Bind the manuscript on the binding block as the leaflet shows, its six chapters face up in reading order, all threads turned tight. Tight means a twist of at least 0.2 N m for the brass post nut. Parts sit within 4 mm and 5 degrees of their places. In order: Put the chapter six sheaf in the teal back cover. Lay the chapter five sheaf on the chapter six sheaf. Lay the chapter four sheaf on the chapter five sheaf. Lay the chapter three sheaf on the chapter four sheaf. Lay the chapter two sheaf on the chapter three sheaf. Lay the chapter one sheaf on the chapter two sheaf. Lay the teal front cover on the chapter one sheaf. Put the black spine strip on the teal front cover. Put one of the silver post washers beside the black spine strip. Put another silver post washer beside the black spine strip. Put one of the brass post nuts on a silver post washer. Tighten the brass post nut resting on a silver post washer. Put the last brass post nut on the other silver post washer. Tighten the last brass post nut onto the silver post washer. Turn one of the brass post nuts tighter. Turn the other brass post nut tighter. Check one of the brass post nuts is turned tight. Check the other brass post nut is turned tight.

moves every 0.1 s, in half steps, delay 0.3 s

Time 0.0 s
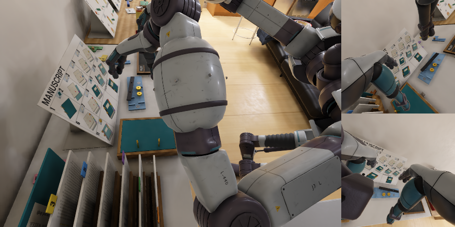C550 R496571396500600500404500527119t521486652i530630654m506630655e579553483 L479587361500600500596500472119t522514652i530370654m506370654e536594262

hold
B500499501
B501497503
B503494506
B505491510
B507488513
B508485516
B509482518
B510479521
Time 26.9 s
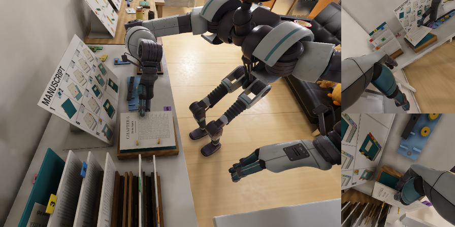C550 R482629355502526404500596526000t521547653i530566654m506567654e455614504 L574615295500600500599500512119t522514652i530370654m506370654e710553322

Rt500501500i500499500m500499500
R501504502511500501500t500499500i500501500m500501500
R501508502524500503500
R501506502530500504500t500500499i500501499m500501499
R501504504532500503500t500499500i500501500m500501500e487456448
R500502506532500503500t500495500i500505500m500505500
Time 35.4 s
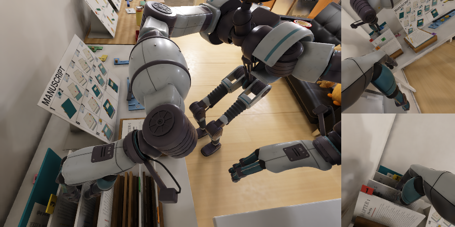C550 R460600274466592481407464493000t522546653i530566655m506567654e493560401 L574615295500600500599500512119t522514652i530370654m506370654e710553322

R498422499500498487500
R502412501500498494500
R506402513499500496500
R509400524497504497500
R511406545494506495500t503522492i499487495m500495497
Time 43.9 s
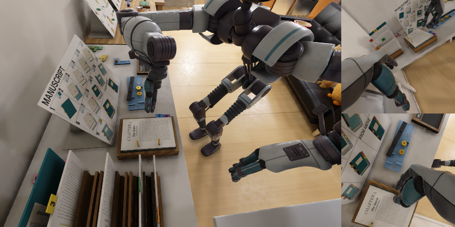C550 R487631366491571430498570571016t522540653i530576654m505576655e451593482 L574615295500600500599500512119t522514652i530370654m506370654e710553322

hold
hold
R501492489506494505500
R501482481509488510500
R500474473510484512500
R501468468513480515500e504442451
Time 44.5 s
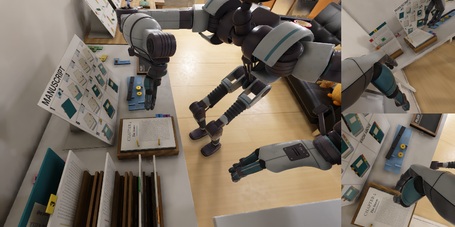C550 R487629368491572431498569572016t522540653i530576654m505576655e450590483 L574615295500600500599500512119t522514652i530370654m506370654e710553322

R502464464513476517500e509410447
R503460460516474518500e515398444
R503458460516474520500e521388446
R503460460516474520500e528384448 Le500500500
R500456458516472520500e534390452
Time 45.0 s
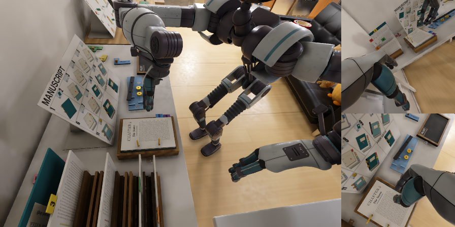C550 R487622361494578438478560577016t522540653i530576654m505576655e452577471 L574615295500600500599500512119t522514652i530370654m506370654e710553322

R500458458516472520500e540400451
R501460460516474520500e538420453
R503458460514474519500
R503460460514474519500
R502460458516474520500
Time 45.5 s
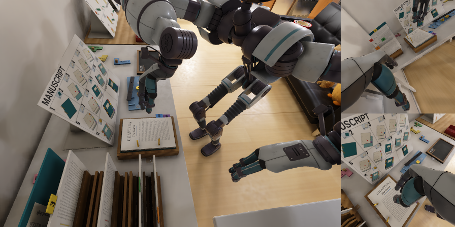C550 R488612350493586449449541575016t522540653i530576654m505576655e460548457 L574615295500600500599500512119t522514652i530370654m506370654e710553322

R504464457516472520500
R505466453515472521500
R503472441515474521500
R504480428515474521500
R505488417515472521500
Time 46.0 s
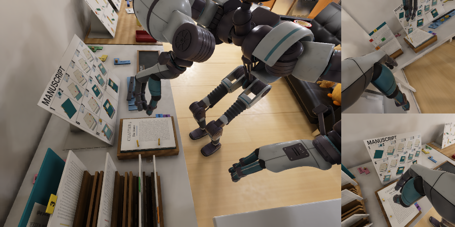C550 R488602339489591460425519564016t522540653i530576654m505576655e469536444 L574615295500600500599500512119t522514652i530370654m506370654e710553322

R505490413515472521500e543506429
R507492410515474521500e529542429
R507494410514474519500e523562429
R503496412512472519500e531540436
R503496412513472521500e539528441
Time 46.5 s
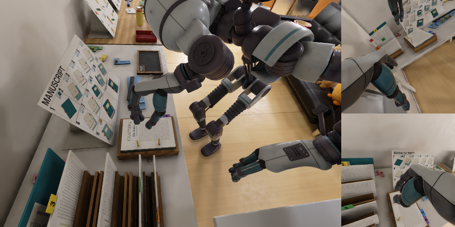C550 R489596320481594471410495543016t522540653i530576654m505576655e481532428 L574615295500600500599500512119t522514652i530370654m506370654e710553322

R507494410513472521500e543526441
R509496410513472521500e543534441
R504498415513474521500e535544450
R502504424511476517500e531542457
R503522441506480513500e521542467
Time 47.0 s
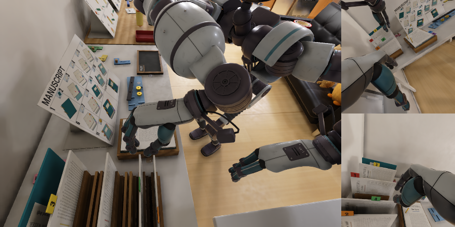C550 R490594296471593479405474517016t522540653i530576654m505576655e491542410 L574615295500600500599500512119t522514652i530370654m506370654e710553322

R503542460503486510500e509552474
R500546479500492506500e497546488
R500540492499496502500e494530495
R500524500e496514499
Re496508501
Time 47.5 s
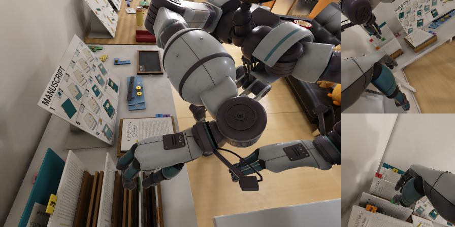C550 R491599278462591483408460495015t522540653i530576654m505576655e499556398 L574615295500600500599500512119t522514652i530370654m506370654e710553322

hold
hold
R500514500
R502528499
R502534499
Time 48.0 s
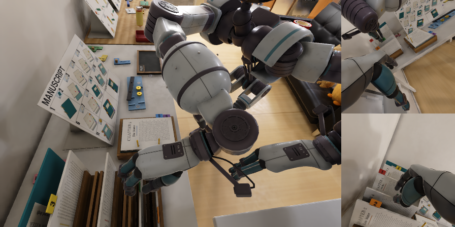C550 R491603278461590482409460494015t522540653i530576654m505576655e498558398 L574615295500600500599500512119t522514652i530370654m506370654e710553322

R502530499
R502526499
R502524501
R501516502
hold
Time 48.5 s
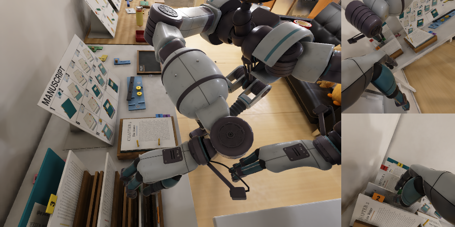C550 R491610277461590482409460494015t522540653i530576654m505576655e498561397 L574615295500600500599500512119t522514652i530370654m506370654e710553322

hold
Rt499501500i500499500m500498500
Rt499504500i500496500m500495500
Rm500495500
Rt500504500i500495500m500495500
Rt500504500i500495500m500494500
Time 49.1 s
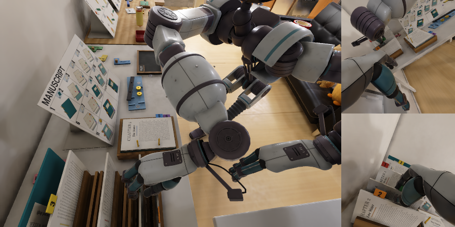C550 R491613278462590482409460494014t522542653i530576654m505576655e498562397 L574615295500600500599500512119t522514652i530370654m506370654e710553322

Rt500504500i500495500m500494500
Rt500499500i500495500m501500499
Rt501508497i500496498m501497498
Rt502516494i499492496m501495497
Rt502523492i499489495m500492497
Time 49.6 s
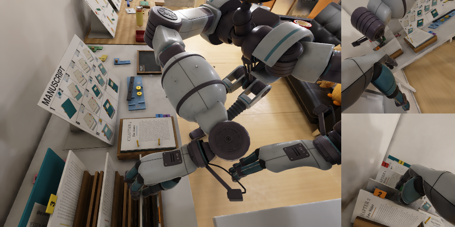C550 R491613278461590482409460494004t521545654i530570655m505569656e498562397 L574615295500600500599500512119t522514652i530370654m506370654e710553322

Rt502521492i499488495
hold
Rt503519493
Rm501492496
hold
R500496500
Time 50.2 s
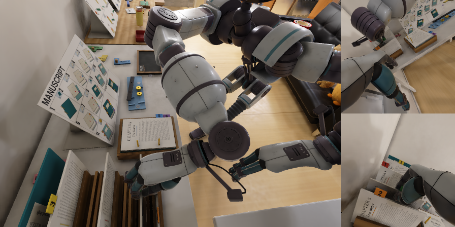C550 R491613278462591482409460494001t521548653i529568654m506569655e498563397 L574615295500600500599500512119t522514652i530370654m506370654e710553322

R499486498501500496500
R498476499500498487500
R496464501501498481500
R494454502502496479500
R496442501503496480500
R496432501501498483500
R498418501501500489500
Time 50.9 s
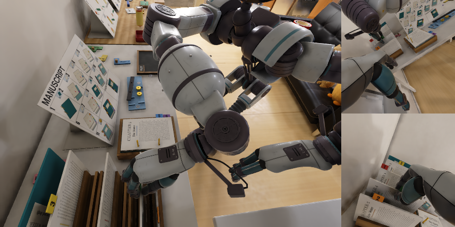C550 R491607277471594482405470492000t521548653i529568654m506568654e496561398 L574615295500600500599500512119t522514652i530370654m506370654e710553322

R501408502500500494500m500495498
R502400514497500497500e508432514
R498400530497502497500e498428530
R495406552494508493500e486424546
R495422566490512486500e471434559
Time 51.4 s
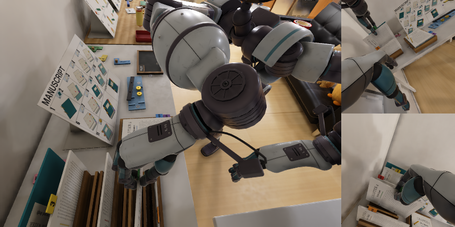C550 R491587278483597483402481491000t522547653i529568654m506567654e496551401 L574615295500600500599500512119t522514652i530370654m506370654e710553322

R494456573486516481500e459454564
R494492573482520476500e452470569
R493512569482522474500e447492566
R493516569482522474500e443512561
R493518569484522474500e441526561
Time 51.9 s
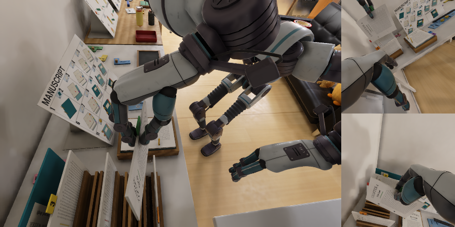C550 R491568295492596473400493504000t522547653i529568654m506567654e488533418 L574615295500600500599500512119t522514652i530370654m506370654e710553322

R494518571484522474500e444528563
R496518570482522474500
R496520570482522474500
R495518568484522474500t501520493e452530571
R493518569484522474500e461506580
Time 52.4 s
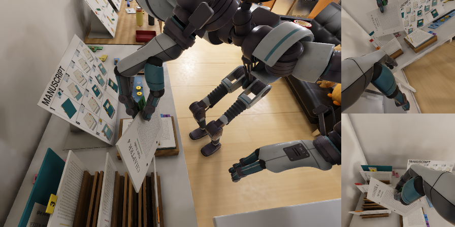C550 R490572311505591458404516522000t522547653i529568654m506567654e476536432 L574615295500600500599500512119t522514652i530370654m506370654e710553322

R495518568482522474500e462510584
R498520570481522472500e461528580
R498520570481522472500
R495522568482522474500
R496528557482522474500
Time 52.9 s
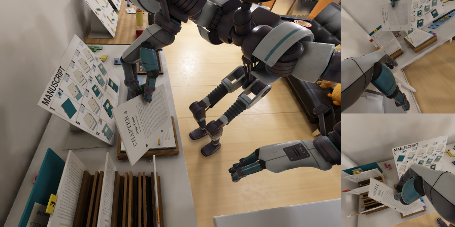C550 R489576329515579441416542535000t521547653i529568654m506567654e463542452 L574615295500600500599500512119t522514652i530370654m506370654e710553322

R497534547484522474500
R500540535482520474500
R500546527482520474500e479574548
R501550523482522474500e482578543
R500550521482522474500e487570541
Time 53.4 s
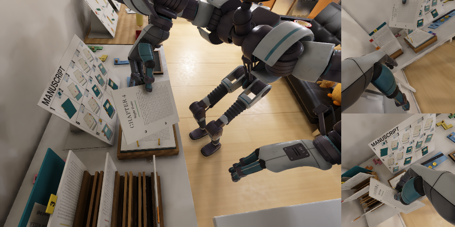C550 R489582344517563425438566541000t521547653i529567654m506567654e455554472 L574615295500600500599500512119t522514652i530370654m506370654e710553322

R500548521481520477500
R502546522481520477500
R502548522482522474500
R500548521480522475500
R502550520480522475500
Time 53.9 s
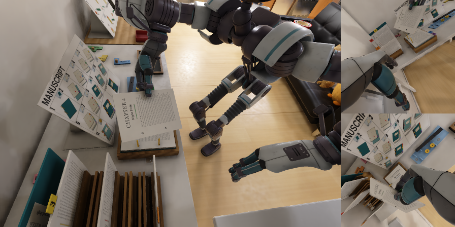C550 R488594349513545412463585538000t521547653i529567654m506567654e450572484 L574615295500600500599500512119t522514652i530370654m506370654e710553322

R502548522481520477500
R502546520483518478500
R503544518484516480500e509552543
R502550512487514485500e508546535
R501554510491510490500
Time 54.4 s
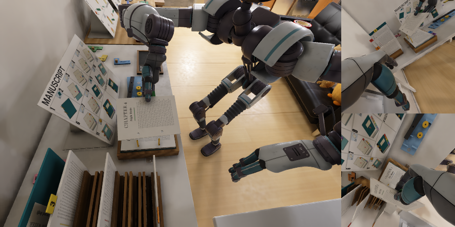C550 R488606354502527404491596527000t521547653i529567654m506567654e450590497 L574615295500600500599500512119t522514652i530370654m506370654e710553322

R502550506496506493500
R501540504
R500522500
R500508500t501521492i500490496m500496499
hold
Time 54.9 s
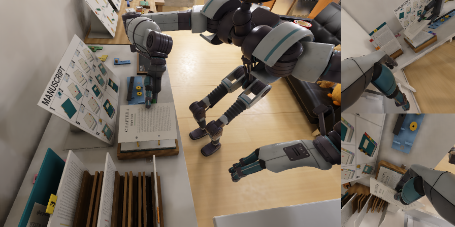C550 R488619357495519402504598519000t521547653i529567654m506567654e453603505 L574615295500600500599500512119t522514652i530370654m506370654e710553322

hold
R498504501497496505500
R498508501495494510500
R498510501495494510500
R498508501494496508500
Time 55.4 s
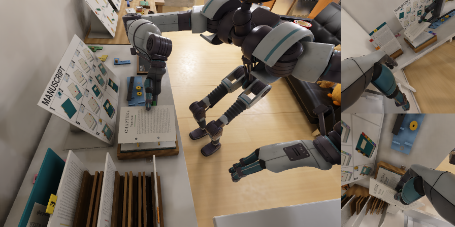C550 R488621357496519402504598519000t521547653i529567653m505568654e453605505 L574615295500600500599500512119t522514652i530370654m506370654e710553322

R498504501497498505500
hold
hold
hold
R500504500498498499500
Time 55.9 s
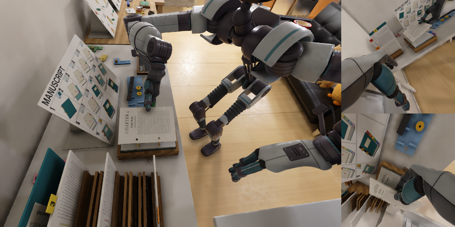C550 R488623357498515401496599515000t521547653i529567653m505568654e454607508 L574615295500600500599500512119t522514652i530370654m506370654e710553322

R500510500
R498514501498500499500
R500512500
R499510498502500499500e499496498
R501508498506500500500
R501508498508500500500
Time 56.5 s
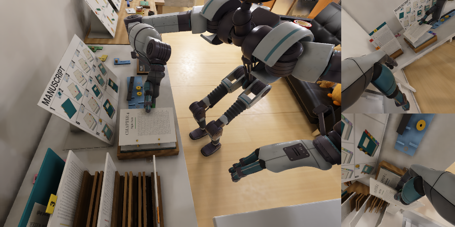C550 R488625357499514401497599514000t521547653i529567653m505568654e454609509 L574615295500600500599500512119t522514652i530370654m506370654e710553322

R501510498509500502500
R499508498509500502500
R499506498509500502500
R499504498
hold
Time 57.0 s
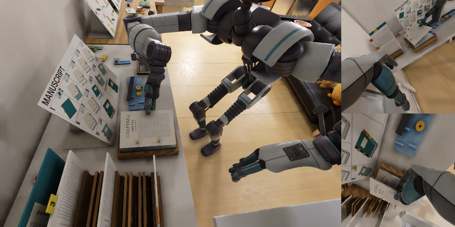C550 R488628356499521402496598521000t521547653i529567653m505568654e454607506 L574615295500600500599500512119t522514652i530370654m506370654e710553322

hold
hold
R500498500502500499500t501511496i500495498m500498499
R500498500506500500500t499500500i500499500m500499500
R500496500517500501500t500499500i500501500m500501500
R501496502526500503500
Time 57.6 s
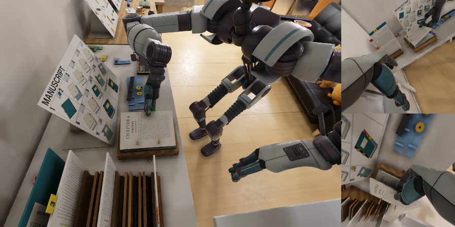C550 R488629356499523403496597523000t521547653i529567653m505568654e453606504 L574615295500600500599500512119t522514652i530370654m506370654e710553322

R501496502530500504500t500500499i500501500m500501500
R499500502533500505500t500499500i500501500m500501500e490450445
R500502506532500503500t500495500i500505500m500506500
R498502509530500504500i500507500m500507500
R499502511528500502500t501496500i500508500m501505500
